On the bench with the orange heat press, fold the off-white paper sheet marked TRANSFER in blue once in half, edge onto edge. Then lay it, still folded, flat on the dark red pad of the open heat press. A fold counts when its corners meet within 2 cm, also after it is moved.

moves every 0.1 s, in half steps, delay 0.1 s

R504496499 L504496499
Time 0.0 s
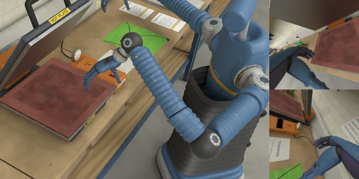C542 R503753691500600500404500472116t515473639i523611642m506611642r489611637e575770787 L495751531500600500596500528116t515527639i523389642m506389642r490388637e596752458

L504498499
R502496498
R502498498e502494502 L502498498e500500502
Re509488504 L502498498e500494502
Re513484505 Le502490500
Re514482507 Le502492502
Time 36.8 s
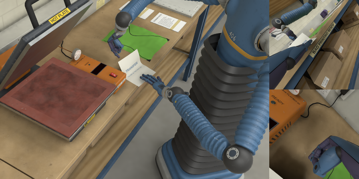C542 R511809655534590473429544555000t522547591i515542642m506534580r491532571e567755767 L565834604481593531549536421032t562380584i527339611m504327616r481337612e633771458

Lr500501500
Lm500504504r500501502
Lr500499501
hold
Lm500504505
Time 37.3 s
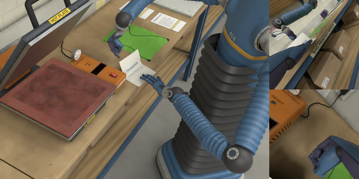C542 R511809655534590473429544555000t522547591i515542642m506534580r491532571e567755767 L565834604480593531549537421031t562380584i527339611m504328617r481338612e633771458

hold
hold
hold
Lr500500499
hold
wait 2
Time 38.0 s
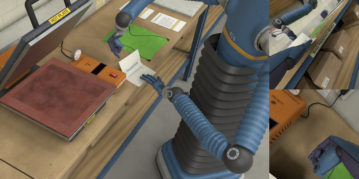C542 R511809655534590473429544555000t522547591i515542642m506534580r491532571e567755767 L565834604480593531549537421031t562380584i527339611m504327617r481338612e633771458

R513492473497498495500
R523488446494498489500
R529486433491498488500 Lm500505505
R530486437491498488500
R534490448494498491500
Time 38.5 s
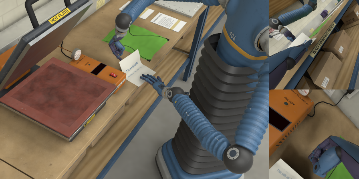C542 R516807645541586469432551552000t522547591i515542642m506534580r491532571e563759760 L565834604480593531549537421031t562380584i527339611m504328617r481337612e633771458

R538494459497498496500
R540496467
R539498469
R535500472
R532504477 Lm500504506
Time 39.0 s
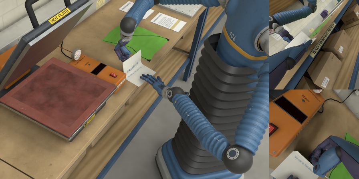C542 R524806635543584468432554550000t522547591i515542642m506534580r491532571e561762756 L565834604480593531549537421031t562380584i527339611m504328617r481337612e633771458

R532504479
R530504479 Lm500505506
R525506483
R521510485 Lm500505505
R519510486
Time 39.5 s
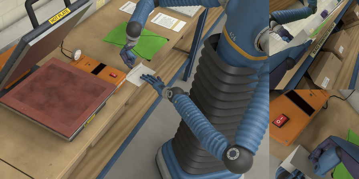C542 R532808629544584468433554550000t522547591i515542642m506534580r491532571e560766752 L565834604480593531549537421031t562380584i527339611m504327618r481337612e633771458

R516510488 Lm500505505
R511504494 Lm500505505
R505500497
hold
Lm500505505
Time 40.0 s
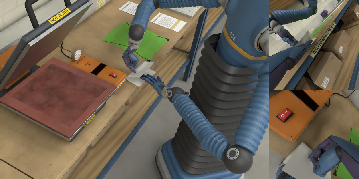C542 R535811628544584468433554550000t522547591i515542642m506534580r491532571e560767751 L565834604480593531549537421031t562380584i527339611m504328617r481337612e633771458

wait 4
R500498498 Lm500505506
hold
R502496500
hold
hold
hold
R491486506
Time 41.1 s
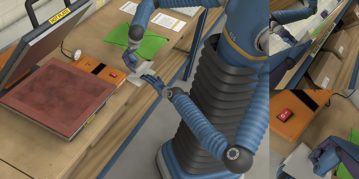C542 R535811627544584468433554550000t522547591i515542642m506534580r491532571e560767751 L565834604480593531549537421031t562380584i527339611m504328617r481337612e633771458

R479478515
R470476521 L500490502498496498500
R468482521 L495482505498494498500
R468486523e504494509 L482484510
R472492522 L464490514
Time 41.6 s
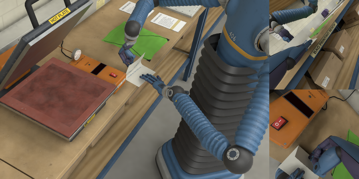C542 R529807631544584468433554550000t522547591i515542642m506534580r491532571e560764753 L564832605480593530551536422030t562380584i527339611m505331621r481337612e633772458

R482494514 L454494516500500500500m500497497
L456496515m500496495
R502496500 L464500514m500496495e463492518
L475504509e470494514
L485508505
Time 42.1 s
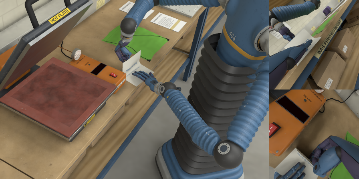C542 R524806635544584468433554550000t522547591i515542642m506534580r491532571e561763755 L554832609480593530551536422031t562380584i527339611m504329618r481337612e623770463

L496512501
hold
L502502500
L502500500m500501502
hold
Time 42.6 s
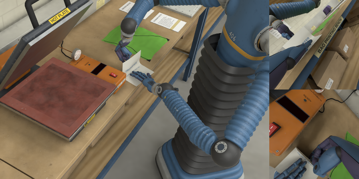C542 R524806635544584468433554550000t522547591i515542642m506534580r491532571e561763755 L551834610480593530551536422032t562380584i527339611m504327616r481337612e622771465

Lm500502503
R498498500500504500500 L500492498500504500500
R495498503500506500500 L497484495500506500500m500503503
R493496504 L495482495
R494496501500502500500 L498486498498502498500m500500499
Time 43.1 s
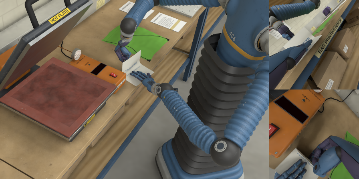C542 R523806635543584467434554552000t522547591i515542642m506534580r491532571e561763755 L551832609480593531549537421031t562380584i527339611m504329619r481337612e620767464

R498496498 L492494502
R499496496 L484496503500500500500m500499499
L486502501
R504496497 L494506499
R505496497 L500508500
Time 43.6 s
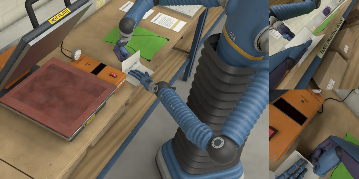C542 R522806635543584466434554552000t522547591i515542642m506534580r491532571e560763755 L547832609481593530549536420031t562380584i527339611m504328618r481337612e617766465

R509496494 L502508500
R518498488
R526498480 Lm500501501
R530502475
R528504478 Lm500502502
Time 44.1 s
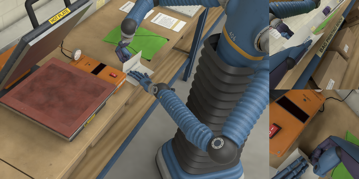C542 R526806632543584466434554552000t522547591i515542642m506534580r491532571e560765753 L547834609481593531549536421032t562380584i527339611m504326616r481337612e617767465

R525508483 Lm500502503
R519510486 Lr500500501
R516510488
R511510492 Lm500503503
R502506500
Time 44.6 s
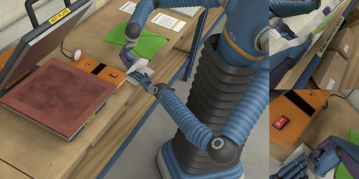C542 R531810628543584466434554552000t522547591i515542642m506534580r491532571e560767751 L547834609481593531549537421032t562380584i527339611m505326616r482337612e617767465

R493502506i500500501 Lm499503503
R489500508
R488500511i499503502 Lm499503504
R488500511i499504502
R488502511i499505502
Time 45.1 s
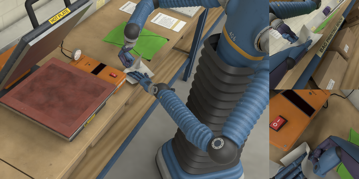C542 R528811630543584466434555552000t522547591i516539641m506534580r491532571e560766752 L547834609481593531549537421032t562380584i527339611m503327617r481337612e617767465

R488506509i499505502 Lm501504504
R489508508i499506502 Lm502504504r501501500
R491508508
R495508505i499508503 Lm503504504
R496506503
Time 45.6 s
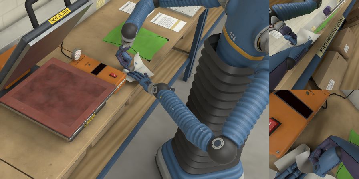C542 R525813633543584466434555552000t522547591i516537640m506534580r491532571e561766754 L547834610481593531549536421032t562380584i527339611m502327617r482337612e617767465

Ri498511505 Li501500501
Ri498512505 Lm504504505
Ri498510504 L504500499
Li500499498
hold
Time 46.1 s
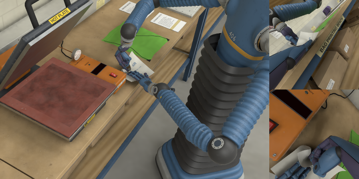C542 R525814633543584466434554552000t522547591i515544643m506534580r491532571e561766754 L547834609481593531549537421032t562380584i528339611m504327617r482338612e618768465

Ri499504501 Lm503505505
R504498499 Li499498498
Ri499503500 Lm503504504
Ri499502500 Li499498497
Ri499501500 Li500498497
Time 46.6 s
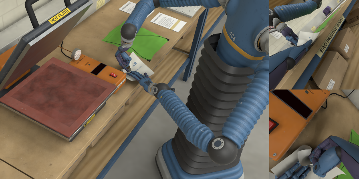C542 R525814633543584466434554552000t522547591i515545643m506534581r491532571e562766754 L547834610480593531549537421032t562380584i527339611m505328617r482338612e618768465

hold
Ri500500501 Li501498498
Li501498497
Ri500499500 Li501498497m502504505
Li500500499
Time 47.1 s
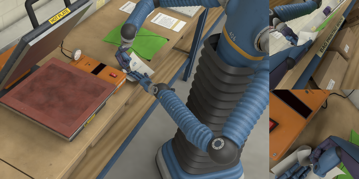C542 R525814633543584466434554552000t522547591i515545644m506534580r491532571e562766754 L547834609480593531549537421032t562380584i527338610m505328617r482338612e618768465

Ri500499499 Li500502501m501504505
Ri500499499
Ri500498499
Lm500504504
hold
